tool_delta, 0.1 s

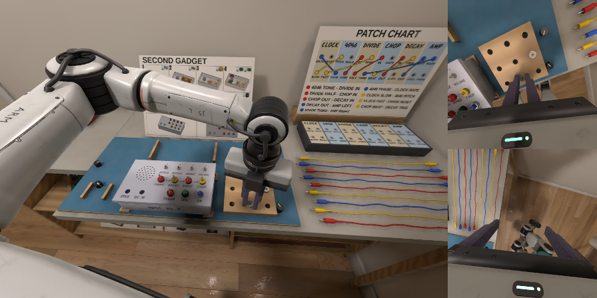R 437 203 22, 0 100 0, 3 0 -100, 128. L 70 416 223, 0 100 0, 95 0 -32, 16. Base. Camera 457, 0 70 71, 100 0 0

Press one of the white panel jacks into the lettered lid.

L500500487500500500484 B500500500
